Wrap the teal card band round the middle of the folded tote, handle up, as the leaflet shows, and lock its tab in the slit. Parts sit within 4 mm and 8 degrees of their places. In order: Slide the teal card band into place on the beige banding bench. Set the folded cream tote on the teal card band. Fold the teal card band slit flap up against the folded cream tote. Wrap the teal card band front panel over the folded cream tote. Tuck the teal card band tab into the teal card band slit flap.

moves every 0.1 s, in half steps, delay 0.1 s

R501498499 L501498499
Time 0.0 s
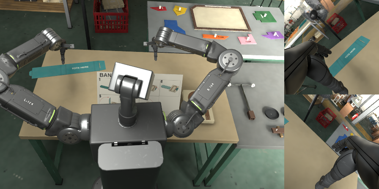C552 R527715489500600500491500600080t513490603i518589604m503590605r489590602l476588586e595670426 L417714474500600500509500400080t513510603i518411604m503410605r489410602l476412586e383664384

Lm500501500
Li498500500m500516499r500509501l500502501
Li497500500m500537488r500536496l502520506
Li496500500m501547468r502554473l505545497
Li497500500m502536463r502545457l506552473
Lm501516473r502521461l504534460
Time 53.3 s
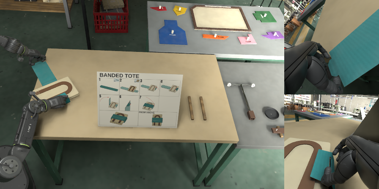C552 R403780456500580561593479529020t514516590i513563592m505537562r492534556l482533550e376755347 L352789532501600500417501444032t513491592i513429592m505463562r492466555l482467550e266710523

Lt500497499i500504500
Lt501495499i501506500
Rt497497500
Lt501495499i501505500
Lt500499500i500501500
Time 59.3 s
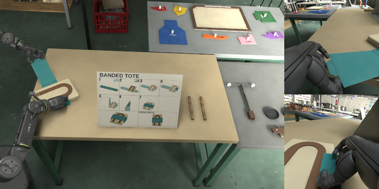C552 R404780456500580561593478529029t518508591i513563592m505537562r492534556l482533550e376755347 L356777526534579450415504448035t511494593i512428594m505463562r492467555l483467550e252717523

L526424464520538483500
L529434461517540481500
L530440460516540479500
L533446457516540476500
L534458455516540476500t499499500
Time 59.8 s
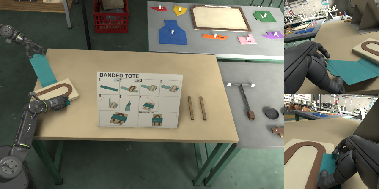C552 R404781456500580561593479529029t519508591i513563592m505537562r492534556l482533550e376755347 L361761520531583454406521474037t516495594i513427595m505463562r492467555l483467550e254715523

L530486457517538475500t497496500i500504499
L524518460518536473500t496493500i500507499m500500497r500500498l500500498
Rt499498500 L517550462517534472500t498490500i501510498
L516572464518532471500t500493500i501505498r500500497
L511574467519532469500t500494498i501505498m500500497l501500498
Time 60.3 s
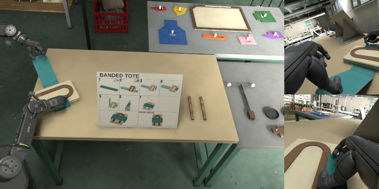C552 R403781456500580561593478529030t518506591i513563592m505537562r492534556l482533550e376755347 L367760512534583455408539504028t513489594i513434594m505463560r492467554l482467549e259723522

Rt498499500 L507574468519532469500t499504497i499495498m500500503r500500502l500500502
L508574467518530468500r499499503l500500502e526590467
L509570465519530469500t500505499e529586464
L512560462523526467500r500500501l500500501e525572466
L513548464528520469500
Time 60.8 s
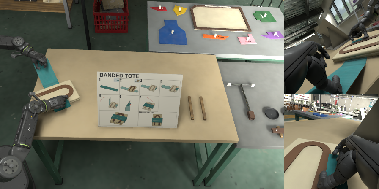C552 R403781456500580561593478529031t518505591i513563592m505537562r492534556l482533550e376755347 L369776505542580457423557530029t513489591i513432591m505463562r492466555l482467550e264740517

L516530464532512470500
L518516465532508472500
L522502460527504478500
L522494460518502486500
L516492469509500492500
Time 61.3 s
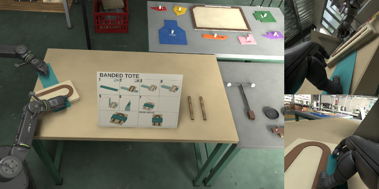C552 R403781456500580561593478528031t518505591i513563592m505537562r492534556l482533550e376755347 L373782498555577469440563550030t513490591i513431591m505463562r492467555l482467550e266749512

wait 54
Rt498499499
hold
hold
hold
hold
R494502498498508506500e503498508 L498490506491502508500
R489502498497516513500 L498482514481504515500
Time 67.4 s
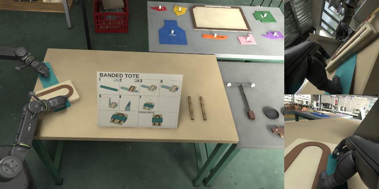C552 R403781456500580561593478528032t518505591i513563592m505537562r492534556l482533550e376755347 L375781495557577472442563552030t513490591i513431591m505463562r492467555l482467550e266749512

R484502497494522519500 L496474523475504523500
R483502498493524523500 L490474529471502527500
R487498499493518529500 L484474534471492527500
R494496498493510532500 L478478537473482527500e487468518
R501494493496500523500t498506500i500500499 L476482540476474527500
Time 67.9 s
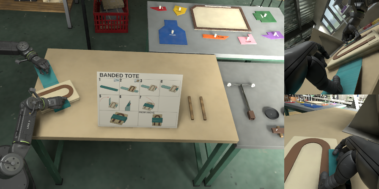C552 R401782456497581558599493516032t516505591i513563592m505537562r492534556l482533550e376756351 L374777499545579458433561542030t513490591i513431591m505463562r492467555l482467550e269745514

R505494486498494511500t498508500 L473484543479470527500
R509494481500490500500 L473486543482468527500
R509496481501488490500t499505499 L473486540485468526500
R509496481506490478500t498501499i500498500l500500499 L474486538487466526500
R507494483508492470500t499503499i501495499m500500498r500500498l500500498 L475488537490466526500t500501500i500499500
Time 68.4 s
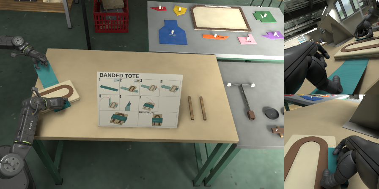C552 R402781453488582556598501519024t515512591i514563591m505537562r492534556l482533550e377754349 L368774508538580454415550517030t513490591i513431591m505463562r492467555l482467550e262738518

R507492483509494468500t499505499i501493498m500500497l501500498 L477488535492466527500
R505494486508494470500i501495499r500500497l501500498 L480490535493466526500t500502501i500499501
R502502489506496478500t499502500i499505501m500500502r500500501l500500501 L481490534496464526500
R501510493t500500501 L482490532497464527500i500499501e491434513
R500512497m500500502 L484490531499464528500i500499501
